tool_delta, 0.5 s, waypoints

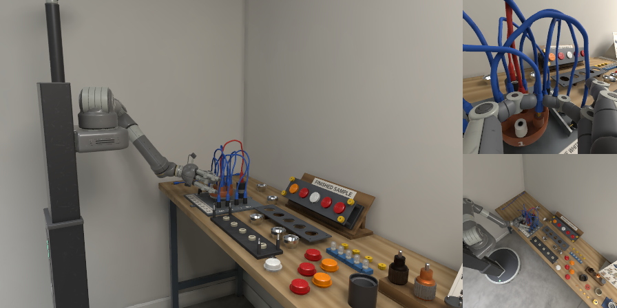R -64 443 1688, 98 20 -4, -4 1 -100, 7, tips 0 -17 156, 30 95 176, 0 14 158, -30 100 174. Base. Camera 558, 0 18 98, 100 -1 0

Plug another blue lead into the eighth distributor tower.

R491499493500500500493t500517490i500500500m500471480r500500500 B500500500
